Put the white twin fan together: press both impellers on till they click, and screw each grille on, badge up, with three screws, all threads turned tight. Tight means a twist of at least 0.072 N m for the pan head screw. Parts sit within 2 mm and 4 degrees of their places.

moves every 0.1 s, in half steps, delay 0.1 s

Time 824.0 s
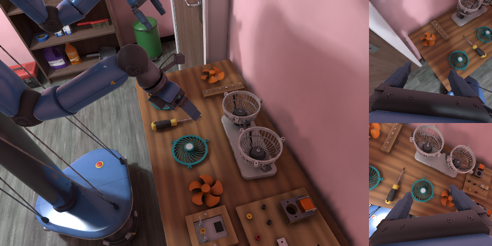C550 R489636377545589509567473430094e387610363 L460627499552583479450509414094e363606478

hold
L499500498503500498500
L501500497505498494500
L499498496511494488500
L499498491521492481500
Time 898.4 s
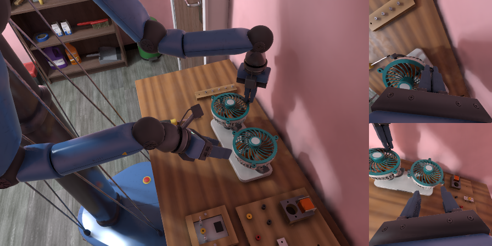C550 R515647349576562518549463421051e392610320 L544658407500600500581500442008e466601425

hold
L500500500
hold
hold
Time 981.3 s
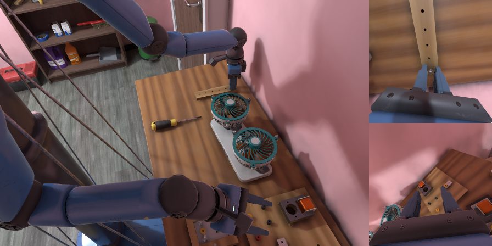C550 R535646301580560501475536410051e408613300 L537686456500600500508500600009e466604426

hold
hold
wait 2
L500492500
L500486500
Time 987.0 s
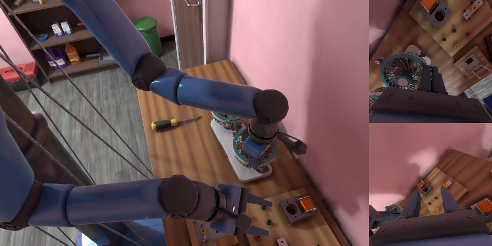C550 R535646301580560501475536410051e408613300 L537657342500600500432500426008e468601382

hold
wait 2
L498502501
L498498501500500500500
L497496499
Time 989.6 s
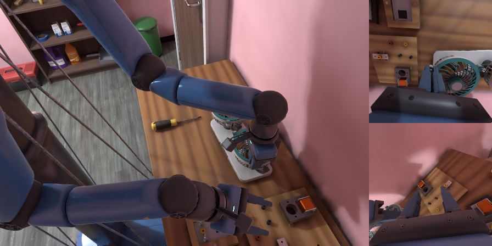C550 R535646301580560501475536410051e408613300 L537658342500600500510500600008e467601381

L498500501500618500500
L498500501502616499500
L498500501502616499500
L498500501500618500500
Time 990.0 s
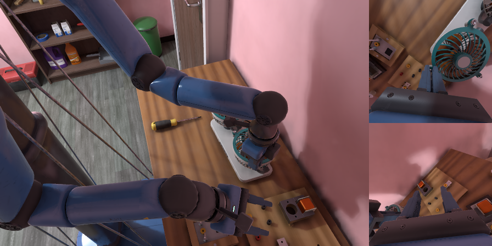C550 R535646300580561501475536410051e408613300 L537658342500600500584500554008e467601381

L498500501500616500500
L498500501500616500500
L498500501500618500500
L499500503500618500500
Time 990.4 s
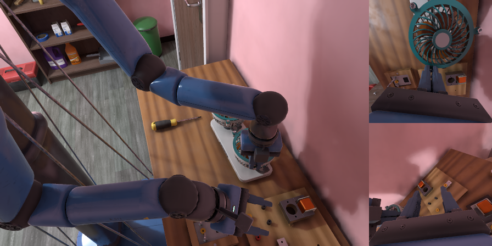C550 R535646300580560501475536410051e408613300 L537658342500600500595500468008e467601381

L501500502500608500512
L501500502499566498500
L501500502499522498500
hold
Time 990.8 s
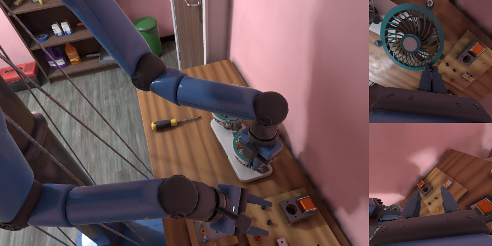C550 R535646300580560501475536410051e408613300 L537658342500600500558500418008e467601381

hold
L500498500500500500500
hold
hold
hold
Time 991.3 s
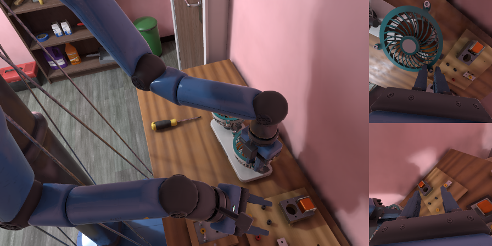C550 R535646301580560501475536410051e408613300 L537658342500600500557500418020e467601382

L499498498
L500494500
L498486501500496500500
L498478504500488500500
L497472507500474500500
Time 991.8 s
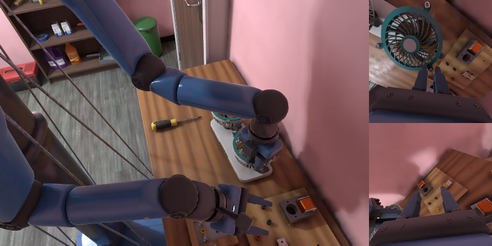C550 R535646301580561501475536410051e408613300 L537656342500600500560500420020e467601382

L496470512500458500494
L495474518500438500500
L493480522500420500500
L490488528501404502500
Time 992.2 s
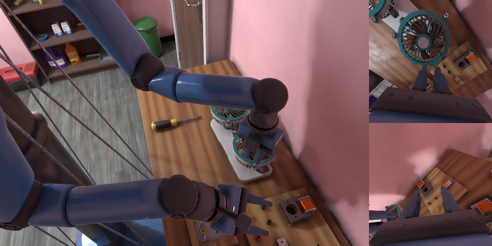C550 R535646301580560501475536410051e408613300 L536650345500600499586500448020e466603384

L490496531501396502500
L491498530500392500500
L489500530500390500500
L489500530501390502500
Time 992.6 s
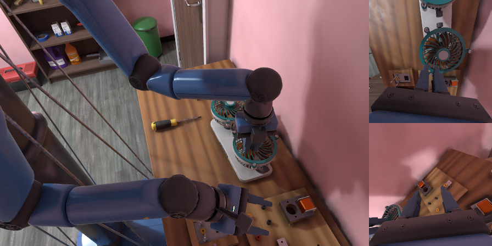C550 R535646301580560501475536410051e408613300 L534649352500600500597500526014e463606387

L490500531501388502500
L490500531500388500500
L490500531500390500500
R499500503498500501500 L490500531500390500500
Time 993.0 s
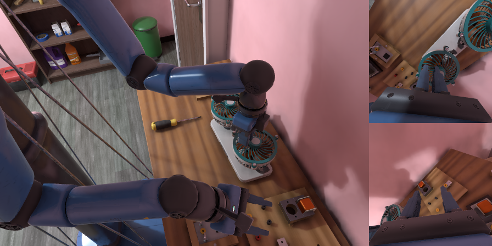C550 R535646301580560501475536410051e408613300 L531649359500600500544500590014e459608391

R499500506497500502500 L489498530500390500500
R500500514494496509500 L489500530501390502500
R504502527492492517500 L491500530501388502500
R506506544487488528500 L490502531500388500500
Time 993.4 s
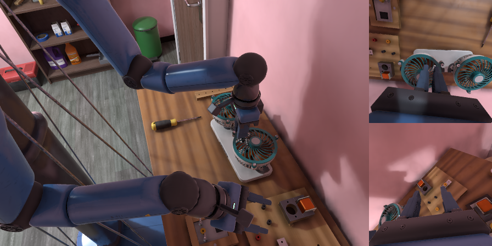C550 R535646303576564501475531408051e411614298 L529649365500600500462500593014e457610394

R506508562483482538463 L490504531500390500500
R506510576479474548500 L491506530500390500500
R505512586479470555500 L490508531500390500500
R506514590483466557500 L490510531500390500500
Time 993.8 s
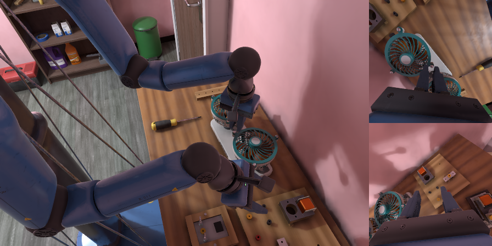C550 R536648317553585501483511402051e433617299 L527650372500600500405500533014e453612397

R503516590486464558500 L491514530500390500500
R502518581490466553500 L491514530500392500500
R501518569496472544500 L490512528500396500500
R500516550498480533500 L489512527500406500500
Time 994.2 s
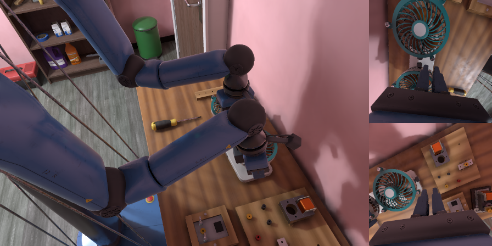C550 R537652336515599500507499400014e458614309 L525653379500600500412500452014e449613400

R500512532500486522500 L490510521500420500500
R500506517501492512500 L493506514501440502500
R499504506501496504500 L497504509501460502500
R498502501 L499502506500478500500
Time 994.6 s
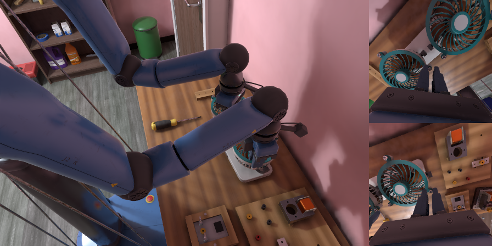C550 R537655342500600500516500401014e464611312 L523655383500600500450500413014e447614401

L498502501500492500500
L500500500502498499500
hold
L500498500500500500500
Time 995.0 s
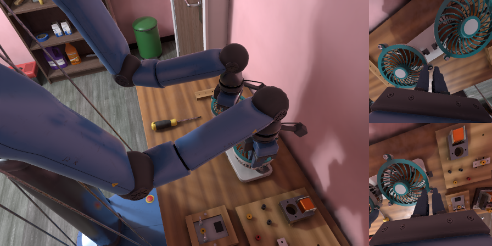C550 R537655342500600500517500401014e464611312 L523655384500600500456500410014e447614401

hold
hold
hold
R500506500 L497506499
R499512498 L496512501
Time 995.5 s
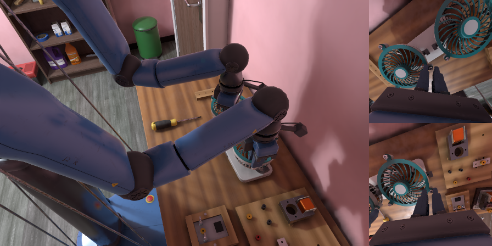C550 R537656342500600500517500401014e464611312 L523655384500600500456500410014e447614401

R499512498 L498512501
R501510497500500500486 L500510500500500500486
R500506500 L500506500
R500502500
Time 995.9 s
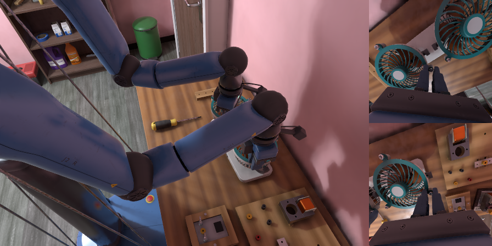C550 R537658342500600500517500401014e464612312 L523658384500600500456500410009e446614401

hold
hold
hold
R498500501500508500500 L501500502500508500500
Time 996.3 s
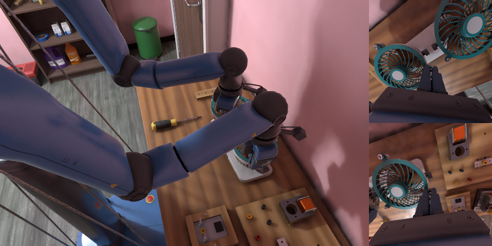C550 R537658342500600500517500401008e464612312 L523658384500600500456500410008e446614401

R498500501500550500500 L501500502500550500500
R498500501500594500500 L501500502499594498500
R499500503500612500500 L500500500499614498500
R499500503500616500500 L500500500500616500500
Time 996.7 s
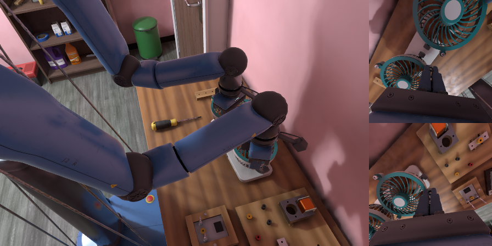C550 R537658342500600500459500409008e464612312 L523658384500600500413500450008e446614401

R499500503500618500500 L500500500500616500500
R499500503500618500500 L498500501500618500500
R499500503500616500500 L498500501500618500500
R499500503500616500500 L498500501500616500500
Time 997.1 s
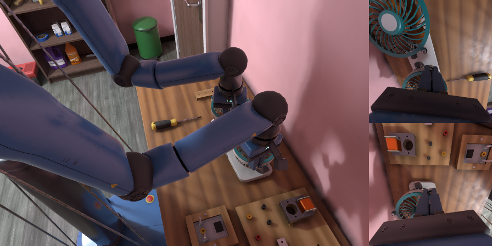C550 R537658342500600499403500476008e464612312 L523658384500600500407500537008e446614401

R499500503500616500500 L497500499500616500500
R501500502502616499500 L497500499500618500500
R501500502502618499500 L497500502501618502500
R501500502500618500500 L497500502501618502500
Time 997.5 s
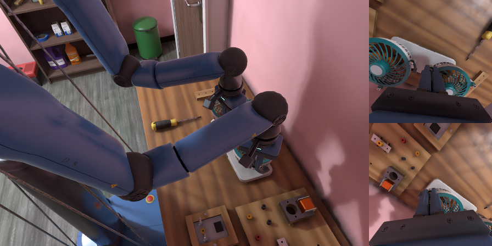C550 R537658342500600500420500561008e464612312 L523658384501600500470500596008e446614401

R501500502500616500500 L497500502501616502500
R501500502499616498500 L497500502501616502500
R501500502499618498500 L497500502501618502500
R501500502499618498500 L495500503500616500500
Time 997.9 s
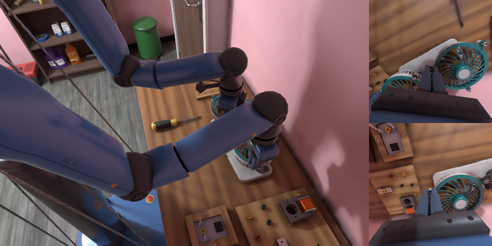C550 R537658342500600500497500600008e464612312 L523658383500600500556500583008e446614401

R501500502500618500500 L496500505500616500500
R501500502500616500500 L496500505503616501500
R501500502499616498500 L498500504503616501500
R501500502499618498500 L498500504503618501500
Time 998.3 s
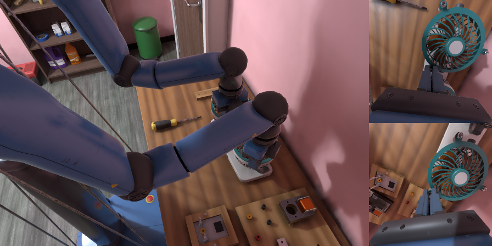C550 R537658342499600500576501565008e464612312 L523658383500600499600500508008e446614401

R501500502499618498500 L498500504502618499500
R501500502500618500500 L498500504500616500500
R501500502500616500500 L498500504500616500500
R501500502499616498500 L499500506502618499500
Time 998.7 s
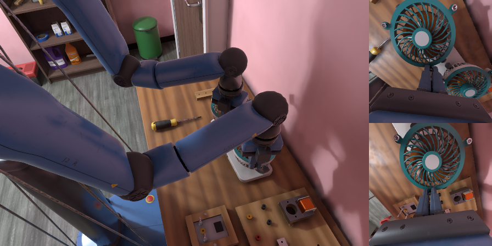C550 R537658342499600500598501481008e464612312 L523658383500600499569500427008e446614401

R501500502499618498500 L501500504502618499500
R500500500499610498510 L499500503500608500510
R500500500500566500506 L499500503500566500506
R499500503500522500500
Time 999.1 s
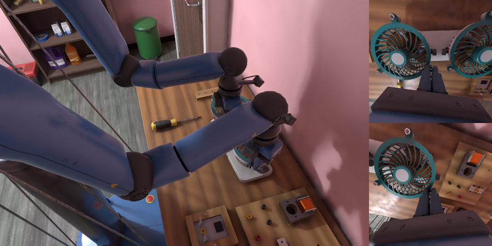C550 R537658342499600500560500420008e464612312 L522658384500600499502499400008e446614402

L499500503502504499500
hold
hold
hold
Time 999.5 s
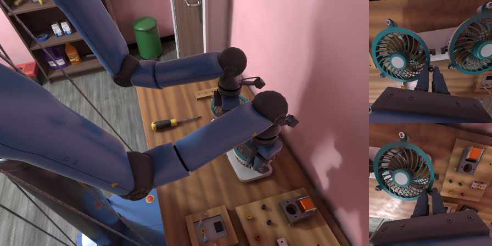C550 R537658342500600500559500419014e464612312 L523658384500600500500500400014e446614402

hold
R499498498500450500500 L500498500500450500500
R499498498500402500500 L500498500500400500500
R500500500500386500500 L500500500500384500500
R500500500500382500500 L500500500500382500500
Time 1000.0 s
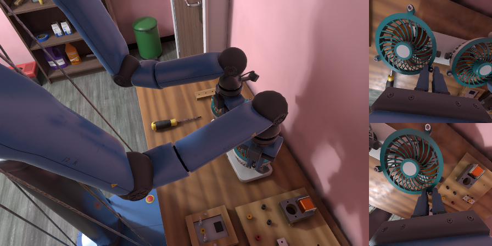C550 R537658342500600500594500465014e464612312 L523658384500600500556500417014e446614401

R500500500500382500500 L500500500498382501500
R500500500500384500500 L500500500498384501500
R500500500500384500500 L500500500500384500500
R500500500501382502500 L500498500500382500500
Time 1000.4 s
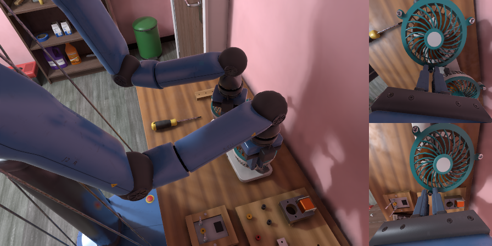C550 R537658342500600500586500552014e464612312 L523658384500600500600500493014e446614402

R499500498501382502500 L500498500501382502500
R499498498500384500500 L500500500501384502500
R500498500500384500500 L499500498500384500500
R498500501500382500500 L497500499500382500500
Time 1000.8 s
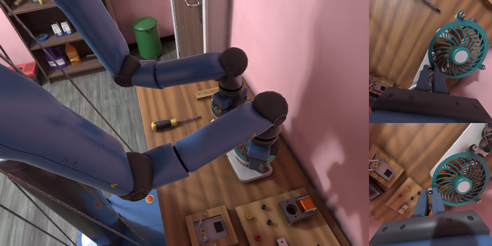C550 R537658342500600500513500599014e464612312 L523658384500600500568500573014e446614401

R498500501500382500500 L498498501500382500500
R500500500500384500500 L500498500500384500500
R500500500500384500500 L500500500500384500500
R500500500500384500500 L500500500500384500500
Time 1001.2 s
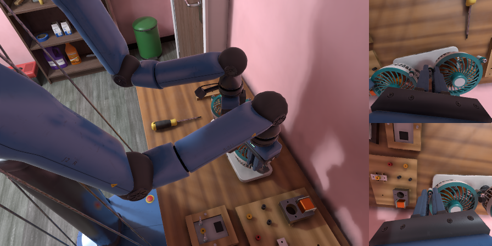C550 R537658342500600500431500572014e464612312 L523658384500600500485500599014e446614401

R500498500500382500500 L500500500500384500500
R500498500500382500500 L500500500500382500500
R500500500500384500500 L500500500500382500500
R500500500500384500500 L500498500500382500500
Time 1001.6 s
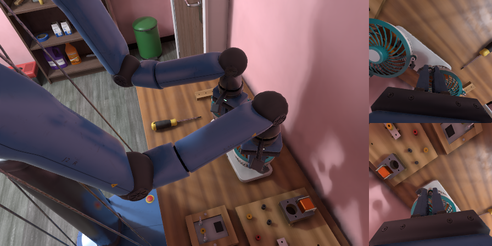C550 R537658342500600500400500491014e464612312 L523658384500600500413500550014e446614401

R500500500500384500500 L500498500500384500500
R500498500500382500500 L500500500500384500500
R500498500500382500500 L500500500500382500500
R498500501500384500486 L500500500500384500486
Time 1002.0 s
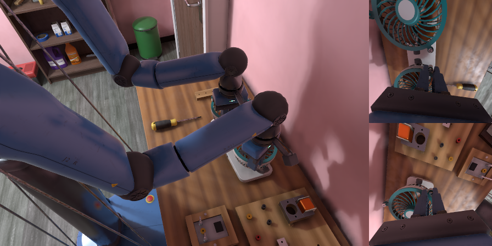C550 R537658342500600500445500417014e464612312 L523658384500600500407500464014e446614401

R498500501500384500500 L500498500500384500500
R499500498500392500500 L500498500500390500500
R500500500500432500500 L499500498500432500500
R500500500500484500500 L500500500502486499500
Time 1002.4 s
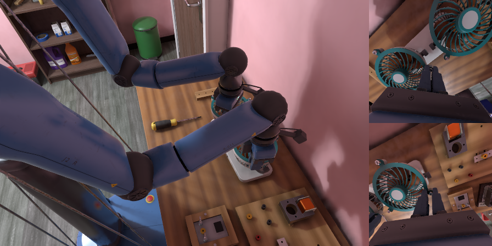C550 R537658342500600499515499401008e464612312 L522658384500600500455500411008e446614401

R501500502502546499500 L501500502500546500500
R501500502502594499500 L501500502500594500500
R501500502500614500500 L500500500500614500500
R501500502500618500500 L500500500500616500500
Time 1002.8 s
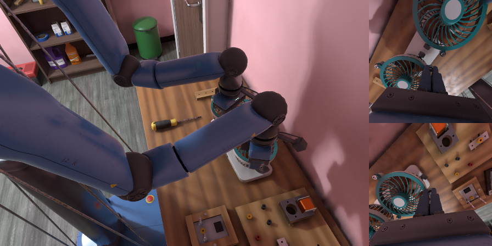C550 R537658342500600500458500409008e464612312 L523658384500600500413500450008e446614401

R501500502500618500500 L500500500500618500500
R501500502500618500500 L500500500500618500500
R501500502500616500500 L497500499500616500500
R501500502502616499500 L497500499500616500500
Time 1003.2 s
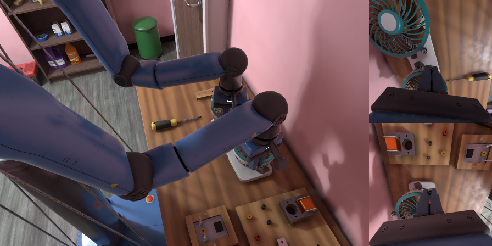C550 R537658342499600500403499476008e464612312 L523658384500600500407500536008e446614401

R501500502501616497500 L497500499498618501500
R501500502499618498500 L497500499498618501500
R501500502500618500500 L496500501500618500500
R501500502500618500500 L496500501500616500500
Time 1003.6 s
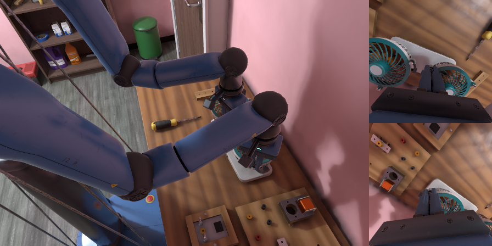C550 R537658342499600500421500561008e464612312 L523658384501600500471500596008e446614402

R501500502499618498500 L496500501501616502500
R501500502499616498500 L497500502501618502500
R501500502501616497500 L495500503501618502500
R501500502502618499500 L495500503501616502500
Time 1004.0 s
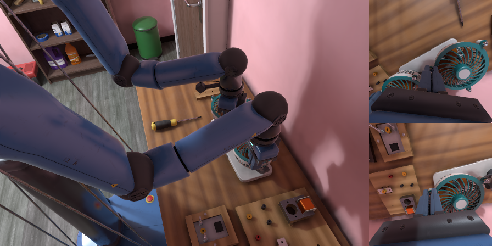C550 R537658342500600500498500600008e464612312 L523658383501600499556500583008e446614401

R501500502500618500500 L495500503501616502500
R501500502500616500500 L496500505503616501500
R501500502499616498500 L496500505502616499500
R501500502499618498500 L498500504500616500500
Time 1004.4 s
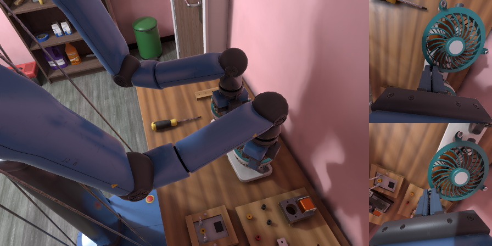C550 R537658342499600500576501564008e464612312 L523658383500600499600500508008e446614401

R501500502499618498500 L498500504501618502500
R501500502500616500500 L499500506502618499500
R501500502500616500500 L499500506502616499500
R501500502499618498500 L499500506502616499500
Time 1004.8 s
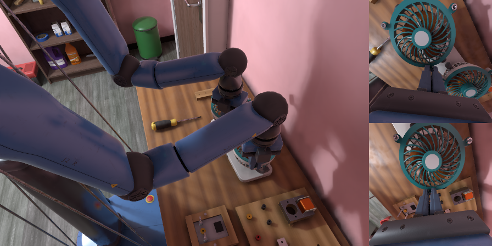C550 R537658342499600500598501480008e464612312 L523658383500600499568500427008e446614401

R501500502499618498500 L501500504502616499500
R501500502500608500510 L501500504500608500510
R501498502500566500506 L501500504500568500507
R501498502499524498500
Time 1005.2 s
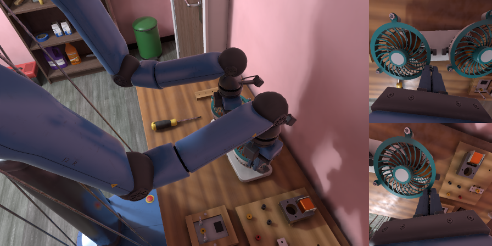C550 R537658342499600500560500420008e464611312 L522658384500600499502499400013e446614402

hold
hold
R497500499
hold
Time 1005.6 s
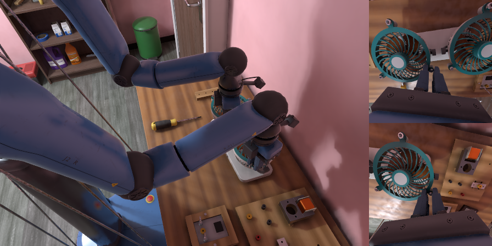C550 R537658342500600499558500419014e464612312 L523658384500600500501500400015e446614402

hold
R500500500
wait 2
R500500500500450500500 L499498498500452500500
R500500500500400500500 L499498498500402500500
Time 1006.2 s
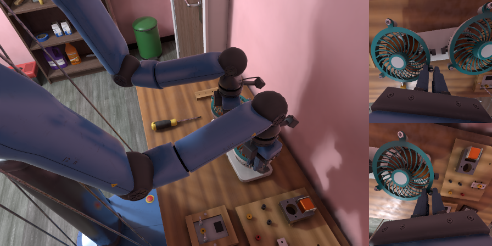C550 R537658342500600499562500422014e464612312 L523658384500600500506500400015e446614402

R500500500501384502500 L500500500500384500500
R500498500501384502500 L500500500501384502500
R500498500500384500500 L500500500501384502500
R500500500500382500500 L500500500500382500500
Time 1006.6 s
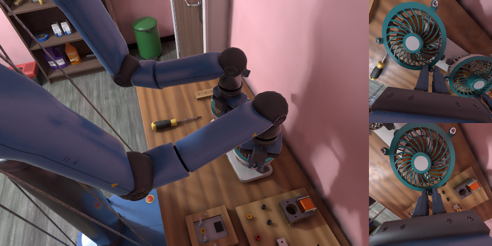C550 R537658342500600500600500498014e464612312 L523658384500600500580500441015e446614401

R498500501500382500500 L500500500500382500500
R498498501500384500500 L500498500500384500500
R499500498500384500500 L500498500500384500500
R499500498500384500500 L500500500500382500500
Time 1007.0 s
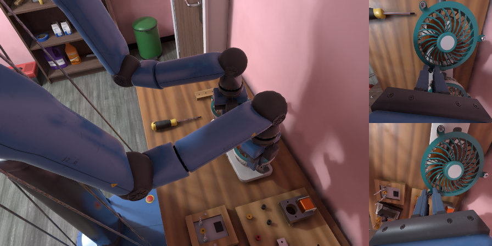C550 R537658342500600500564500577014e464612312 L523658384500600500597500526015e446614402

R500500500501384502500 L500500500500382500500
R500500500501382502500 L498500501500384500500
R500500500500382500500 L498500501500384500500
R500498500500382500500 L500500500500382500500
